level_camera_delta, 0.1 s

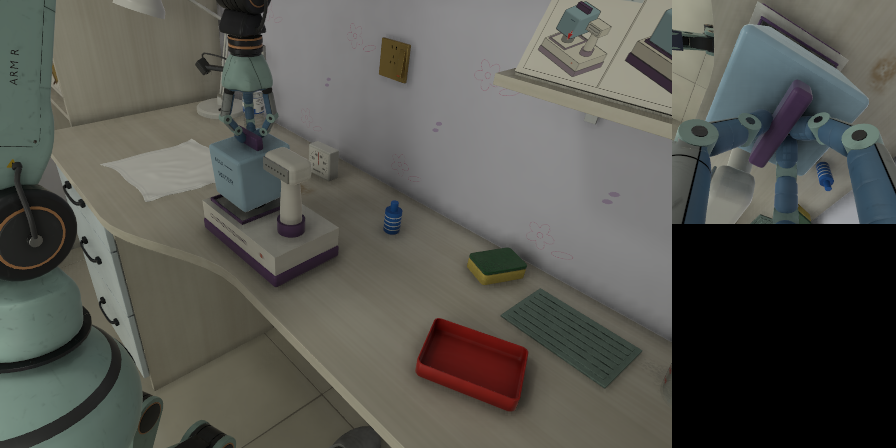R -149 365 862, 0 100 -1, 75 1 66, 13, tips 0 -19 146, 9 8 143, -9 8 143. Base. Camera 587, 2 55 84, 100 -4 0

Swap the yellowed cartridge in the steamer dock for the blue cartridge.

R498468506500500500487t500516493i494490495m507490494 B500500500
